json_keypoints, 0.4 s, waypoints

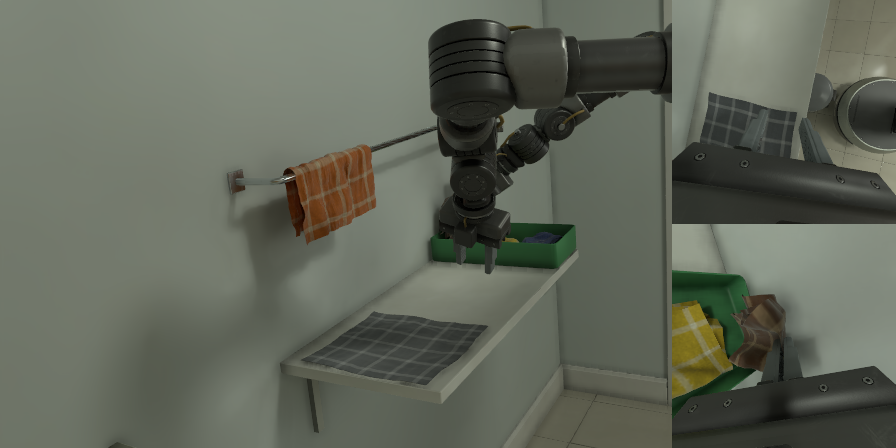R 795 -335 965, 81 17 -56, 56 1 83, 3. L 550 145 956, 24 -42 -88, -97 0 -26, 44. Base. Camera 41 1253 1339, 57 -79 -23, -82 -56 -12
{"right": {"points": [697.6, -356.2, 1032.1, 788.9, -335.4, 956.1, 801.6, -335.2, 974.8]}, "left": {"points": [521.1, 195.8, 1061.0, 518.4, 145.3, 947.5, 580.6, 145.6, 964.1]}, "base": [0.0, 0.0, 0.000]}

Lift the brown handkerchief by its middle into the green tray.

{"right": {"points": [693.2, -347.2, 1019.3, 783.7, -326.5, 942.4, 797.9, -326.3, 963.2]}, "left": {"points": [521.2, 195.9, 1060.9, 518.5, 145.4, 947.4, 580.7, 145.7, 964.1]}}
